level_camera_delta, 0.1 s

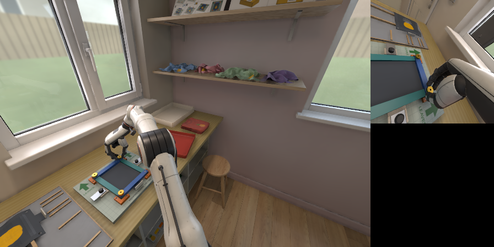R -394 587 653, 0 100 1, -97 0 -25, 16, tips 22 48 176, 34 85 177, 9 85 178, -15 61 79, -31 60 72. Base. Camera 1452, 0 49 87, 100 0 0

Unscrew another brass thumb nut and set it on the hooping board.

R500500499499473500485t501517495i498492497m499492496r500500500l501500500 B500500500
